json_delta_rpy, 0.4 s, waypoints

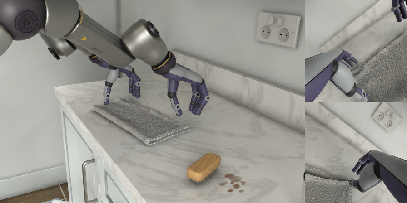R 719 -27 56, 9 1 -100, 100 3 9, 25, tips 17 31 137, 24 71 138, 5 72 138, -14 72 134. L 596 191 35, 3 0 -100, -96 -28 -3, 97, tips 17 9 136, 27 -105 138, 6 -105 138, -17 -105 134. Camera 340 -775 391, 33 88 -35, 94 -35 1

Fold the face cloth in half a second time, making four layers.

{"right": {"position": {"x": 0.1, "y": 0.0, "z": 0.0}, "thumb": {"thumb_x": 0.0, "thumb_y": 0.1, "thumb_z": 0.0}, "index": {"index_x": 0.2, "index_y": 0.2, "index_z": 0.3}, "middle": {"middle_x": 0.0, "middle_y": -0.1, "middle_z": 0.3}, "ring": {"ring_x": -0.3, "ring_y": 0.2, "ring_z": 0.1}}, "left": {"position": {"x": 0.1, "y": -0.2, "z": 16.8}, "rotation": {"roll": 0.0, "pitch": -0.1, "yaw": 0.0}, "grip": 0.89, "thumb": {"thumb_x": 0.1, "thumb_y": -3.8, "thumb_z": 0.9}, "index": {"index_x": 0.6, "index_y": -2.2, "index_z": 0.0}, "middle": {"middle_x": 0.0, "middle_y": -2.2, "middle_z": 0.0}, "ring": {"ring_x": -0.7, "ring_y": -2.4, "ring_z": 0.0}}}
